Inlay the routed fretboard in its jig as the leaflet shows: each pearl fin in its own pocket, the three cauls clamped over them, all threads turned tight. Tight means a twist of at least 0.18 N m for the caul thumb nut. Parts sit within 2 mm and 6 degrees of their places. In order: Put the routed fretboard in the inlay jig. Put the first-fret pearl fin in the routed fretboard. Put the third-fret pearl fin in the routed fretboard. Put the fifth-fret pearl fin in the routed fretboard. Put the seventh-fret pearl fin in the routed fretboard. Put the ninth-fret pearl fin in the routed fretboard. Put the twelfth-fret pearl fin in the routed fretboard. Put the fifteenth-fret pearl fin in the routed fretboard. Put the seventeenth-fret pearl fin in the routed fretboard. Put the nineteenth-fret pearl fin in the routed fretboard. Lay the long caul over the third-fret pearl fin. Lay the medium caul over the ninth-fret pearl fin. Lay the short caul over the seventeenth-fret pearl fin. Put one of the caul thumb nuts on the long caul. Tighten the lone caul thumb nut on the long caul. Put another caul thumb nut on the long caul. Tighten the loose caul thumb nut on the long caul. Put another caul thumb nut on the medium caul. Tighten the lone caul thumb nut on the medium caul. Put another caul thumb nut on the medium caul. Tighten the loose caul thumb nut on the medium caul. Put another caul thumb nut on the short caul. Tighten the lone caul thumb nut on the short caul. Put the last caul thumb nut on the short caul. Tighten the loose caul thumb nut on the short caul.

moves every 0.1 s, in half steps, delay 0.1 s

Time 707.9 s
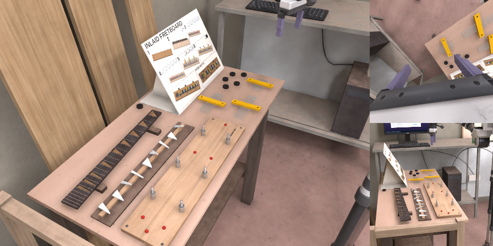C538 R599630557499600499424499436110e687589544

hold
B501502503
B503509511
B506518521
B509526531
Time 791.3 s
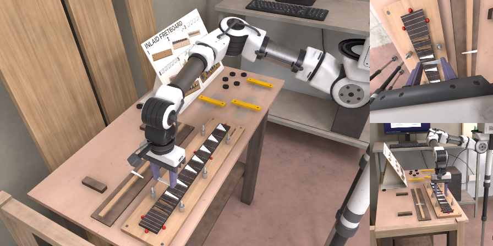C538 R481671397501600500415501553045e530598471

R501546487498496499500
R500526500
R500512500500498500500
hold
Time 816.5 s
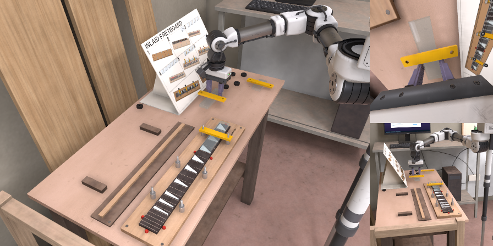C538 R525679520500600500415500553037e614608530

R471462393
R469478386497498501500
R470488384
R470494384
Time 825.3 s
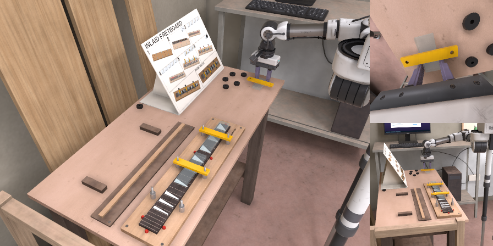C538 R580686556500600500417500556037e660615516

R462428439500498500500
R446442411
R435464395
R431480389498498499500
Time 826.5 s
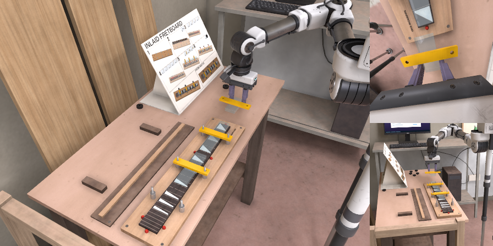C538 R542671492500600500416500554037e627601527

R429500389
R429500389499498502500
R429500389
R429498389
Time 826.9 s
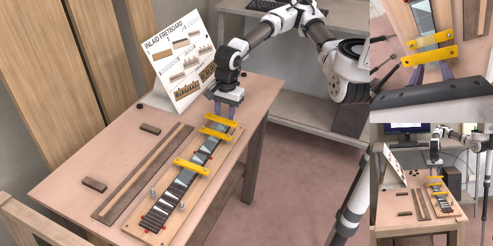C538 R527671467501600500415501552037e597600527

R430498387
R430500387499498502500
R429500389
R429500389
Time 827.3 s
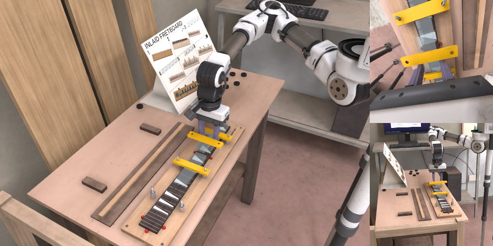C538 R512671442501600500414501552037e568599516

R429498389499498502500
R429498389
R429500389
R430502391499498502500
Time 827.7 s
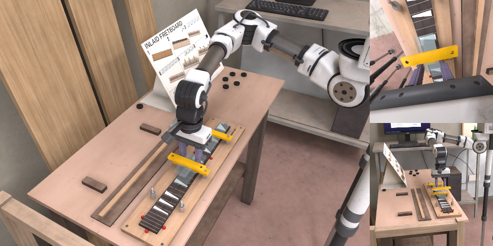C538 R497671417501600500414501551037e545600497

R435504400
R455510432
R474518463
R488514487
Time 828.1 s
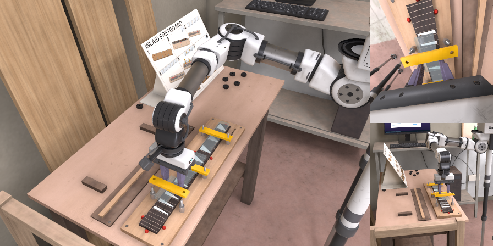C538 R486673398501600500414500551037e531603477

R495506496498498499500
hold
R499500502500500500500
hold
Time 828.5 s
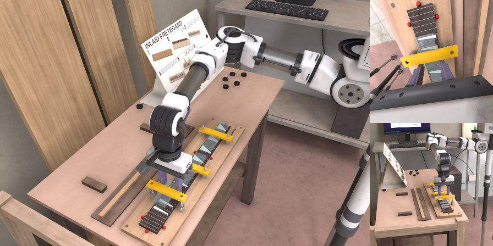C538 R485675397501600499413501550037e530605475

R500500500
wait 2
R500508500
R500516500
R498520499
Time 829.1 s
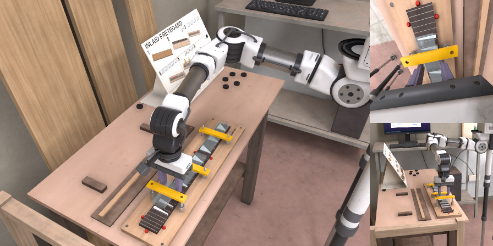C538 R485676397501600500413501550037e530605475

R498524499
R500526500
R500526500
R500516500
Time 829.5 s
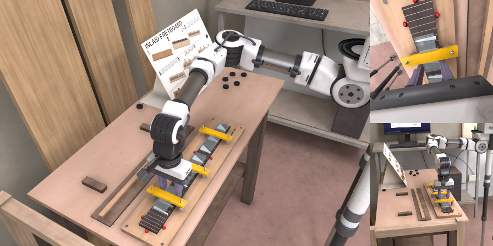C538 R485681397501600500413501550037e530608475

R500506500
hold
hold
R500500500503500499510
hold
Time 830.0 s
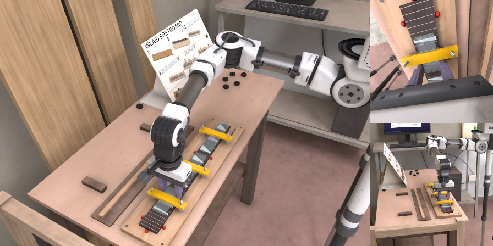C538 R485683397501600500413501550037e529609475

R500500500500500500500
hold
hold
hold
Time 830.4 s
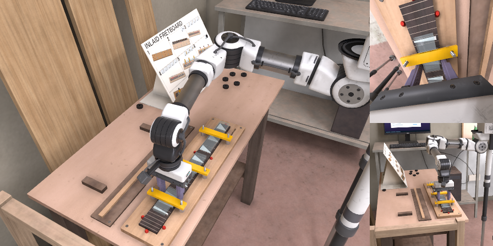C538 R485683397501600500413501550047e529609474

R501482503500504500492
R504464510500508500500
R517450542500516500500
R530448575500524500500
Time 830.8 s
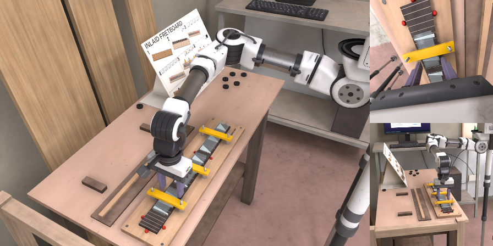C538 R486677399501600500416501554047e530606476

R538460602500528500500
R543480615500528500500
R546494619501528498500e580492596
R546498619501528498500
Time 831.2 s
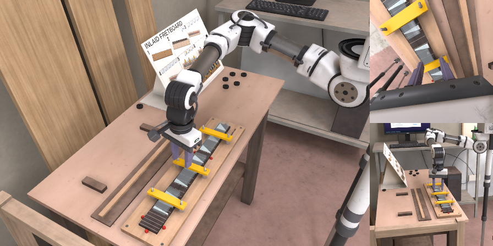C538 R494670422500600500428500570039e542600494

R545500618501528498500
R546500619500528500500
R546500619500528500500
R546500619501528498500
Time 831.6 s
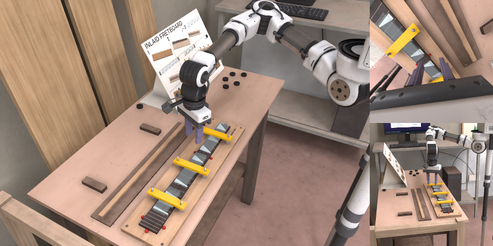C538 R503670448500600500445500583039e561598512

R545502618501528498500
R545502618501528498500
R545500618500528500500
R544498620500528500500
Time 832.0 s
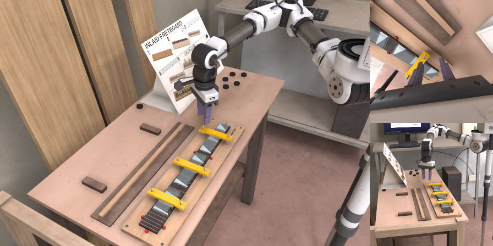C538 R513670474500600499464501593039e584597523

R544500620502528501500
R545500618503528499500
R546500619501526498500
R546500619500526500500
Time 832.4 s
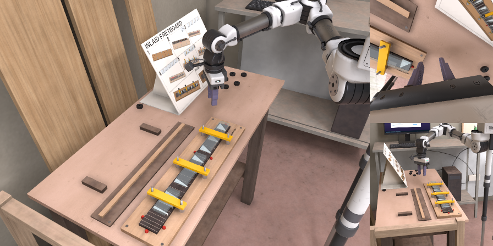C538 R522670500500600500484500599039e605597527

R545500618500528500500
R545502618500528500500
R545506618502528501500
R543514617503528499500
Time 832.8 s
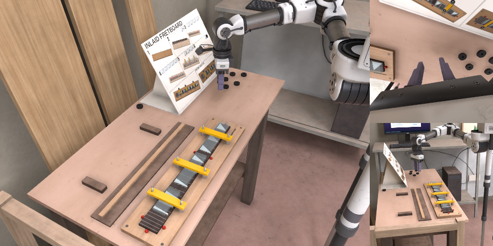C538 R531670526500600499505501600039e620598527

R538532607501528498500
R533550587500526500500
R521554554502522501500
R507544520502514501500e505528504
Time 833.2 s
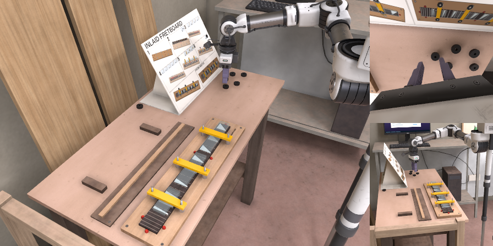C538 R539678547500600499525501597039e626603528

R500524504502506501500
hold
hold
hold
hold
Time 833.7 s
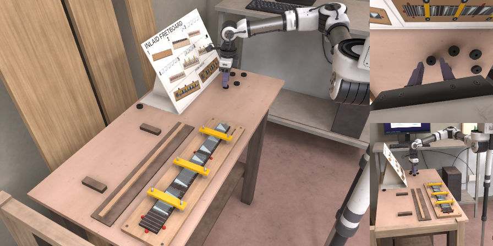C538 R539683549500600500529500596039e626606528

R501510498
R503520499
R503526499
R502524501
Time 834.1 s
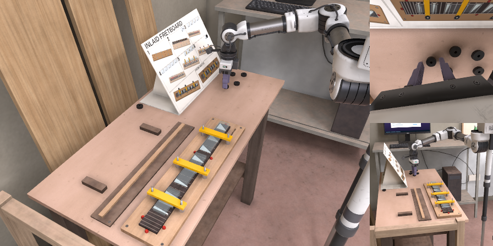C538 R540686549500600500529500596039e626607529

R500514500
hold
hold
R500500500
R500500500500500500461
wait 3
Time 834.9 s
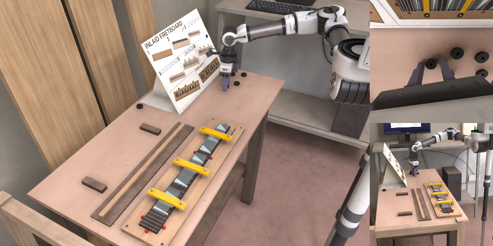C538 R540688549500600500529500596039e626609529

hold
hold
R500498500
R500490500
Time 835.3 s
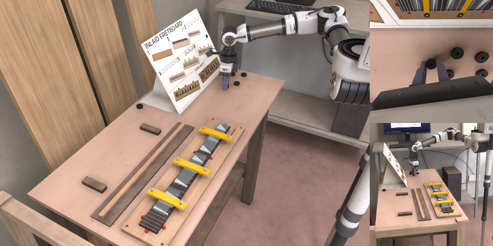C538 R540688549500600500529500596025e626609529

R499476497500492500500
R496456490500452500500
R489440474498410499500
R482440449499388497500
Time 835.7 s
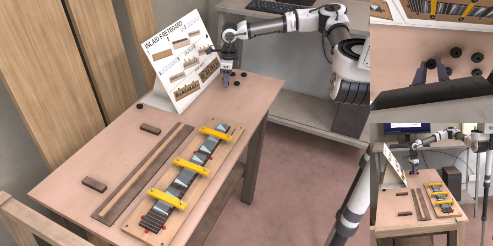C538 R539683548500600500515500599025e626606528

R475450429501384498500
R470464416498384499500
R465476412498384499500
R464486409498384499500
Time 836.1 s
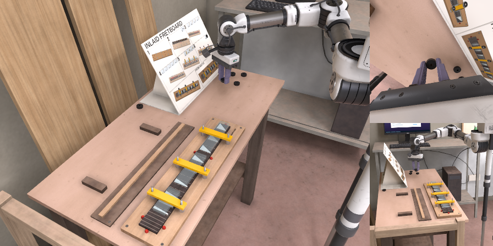C538 R534672534500600500435500576025e624602528

R466492408498384499500
R466496408498384499500
R465500408498384499500
R465500408498384499500
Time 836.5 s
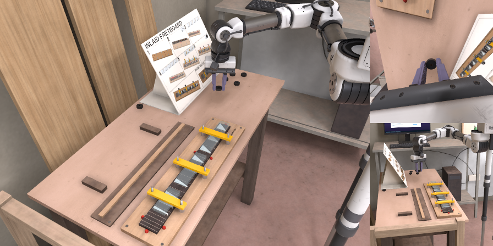C538 R527670514500600500400500499025e616603529

R465500408500384500500
R466500408500386500500
R466500408498386499500
R465500408498384499500
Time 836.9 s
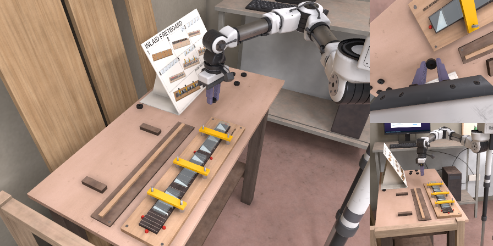C538 R520670493500600500436501423025e603606529

R465500408497384501500
R468502415497384501500
R473502428500392500500
R483506452500428500500
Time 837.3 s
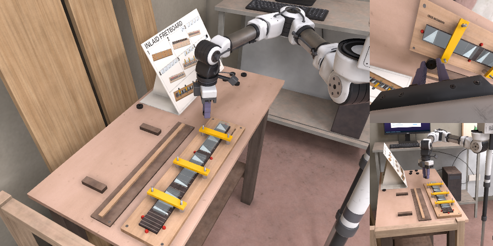C538 R513670473500600499518499402025e587608526

R491508475500466500500
R496506490500488500500
R498504495500496500500
hold
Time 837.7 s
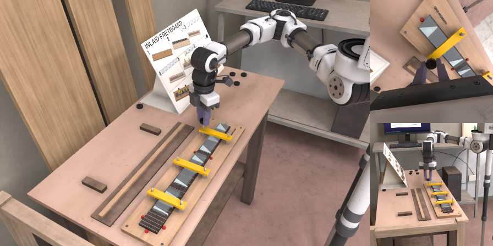C538 R511671466500600500551500414025e580610524

hold
hold
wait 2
R500508500
R500518500
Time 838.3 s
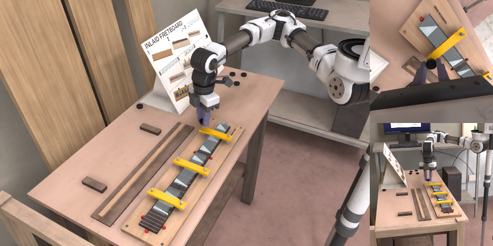C538 R511671466500600500551500414025e580610524

R500524500
R500524500499508502500
R500516500499550502500e500514500
R500506500500594500500
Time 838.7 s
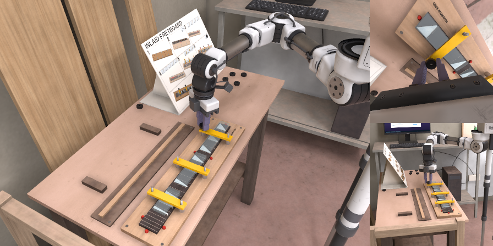C538 R511676466500600499545500411025e580612524

R500502500500614500500
R500502500500620500500
R500502500500622500500
R500502500500620500500
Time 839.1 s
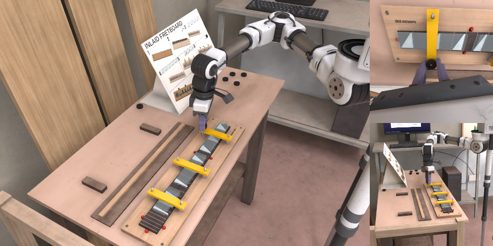C538 R511676466500600500463500407025e580612524

R500502500500620500500
R500502500500620500500
R498502499500620500500e498496499
R499502497500620500500
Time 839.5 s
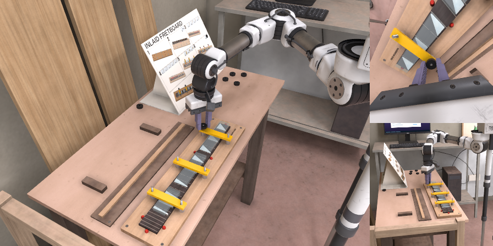C538 R511676466500600500404500470025e580609524

R499502497499620502500
R498502499499620502500
R498502499500620500500
R498502499500620500500
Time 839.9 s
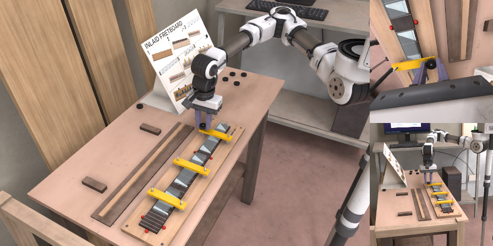C538 R511676466500600500417500556025e580607524

R498502499499620502500
R498502499499618502500e499494497
R498502499500618500500
R498502499500620500500
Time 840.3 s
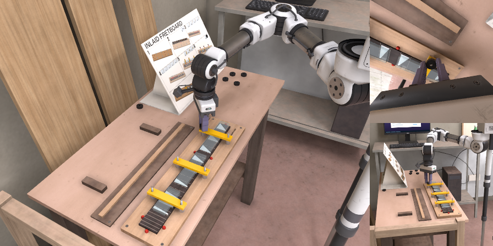C538 R511676466500600499491501600025e580605523

R498502499500620500500
R498502499500620500500
R498502499500620500500
R497502501500620500500
